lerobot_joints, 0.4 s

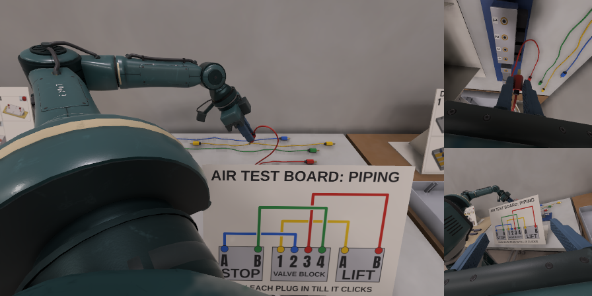R joints -1 50 31 111 -45 86 -44, 352 -298 335, 20 98 -10, 96 -21 -16, 110. L joints 43 99 -50 111 107 -51 -33, 419 421 191, 43 -30 -85, 65 75 7, 17. Torso joints 505. Base. Head 55 40. Camera 77 70 543, 43 63 -64, 82 -57 0
{"right_j1.pos": -1.3, "right_j2.pos": 50.3, "right_j3.pos": 31.4, "right_j4.pos": 111.2, "right_j5.pos": -44.5, "right_j6.pos": 86.2, "right_j7.pos": -43.8, "right_grip.pos": 100, "left_j1.pos": 42.8, "left_j2.pos": 99.1, "left_j3.pos": -50.3, "left_j4.pos": 111.3, "left_j5.pos": 107.3, "left_j6.pos": -51.4, "left_j7.pos": -33.3, "left_grip.pos": 16, "t1.pos": 505.4, "forward.pos": 0.0, "left.pos": 0.0, "turn_left.pos": 0.0, "pan.pos": 55.5, "tilt.pos": 39.9}

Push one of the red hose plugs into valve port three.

{"right_j1.pos": -1.4, "right_j2.pos": 50.3, "right_j3.pos": 31.5, "right_j4.pos": 111.2, "right_j5.pos": -44.5, "right_j6.pos": 86.3, "right_j7.pos": -43.9, "right_grip.pos": 100, "left_j1.pos": 38.8, "left_j2.pos": 95.1, "left_j3.pos": -57.7, "left_j4.pos": 114.0, "left_j5.pos": 108.6, "left_j6.pos": -32.4, "left_j7.pos": -36.2, "left_grip.pos": 0, "t1.pos": 505.4, "forward.pos": -0.3, "left.pos": 0.1, "turn_left.pos": 0.0, "pan.pos": 55.4, "tilt.pos": 39.9}
